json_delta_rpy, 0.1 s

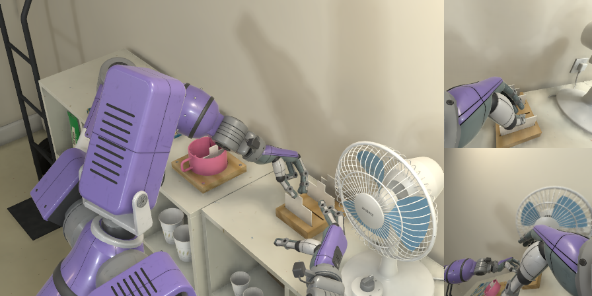R 426 -132 1180, -4 98 -20, 95 10 28, 96, tips 15 -12 123, 21 106 124, 4 106 125, -13 107 122. L 584 124 1022, 8 -57 -82, -99 -15 0, 11, tips 15 -34 125, 24 -59 125, 6 -60 125, -10 -40 66. Camera -196 -1050 2168, 36 73 -58, 88 -48 -5

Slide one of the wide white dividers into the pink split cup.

{"left": {"position": {"x": 0.3, "y": 0.3, "z": -4.9}, "rotation": {"roll": 0.0, "pitch": 0.0, "yaw": 0.3}}}
